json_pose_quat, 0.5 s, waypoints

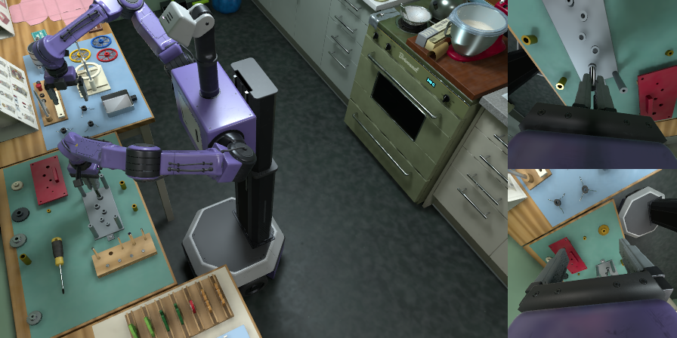R 470 -310 261, 0 0 -100, -97 26 0, 94. L 503 -35 91, -1 0 -100, 87 -50 0, 12. Base. Camera 389 988 1309, -28 -54 -79, -90 44 1
{"right": {"position": [0.470, -0.310, 0.261], "rotation": [0.002, 0.608, -0.794, 0.001], "gripper": 0.094}, "left": {"position": [0.503, -0.035, 0.091], "rotation": [0.002, -0.866, -0.500, 0.002], "gripper": 0.012}, "base": [0.000, 0.000, 0.000]}

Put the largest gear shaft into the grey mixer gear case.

{"left": {"position": [0.502, -0.035, 0.082], "rotation": [0.001, -0.866, -0.500, 0.002], "gripper": 0.000}}
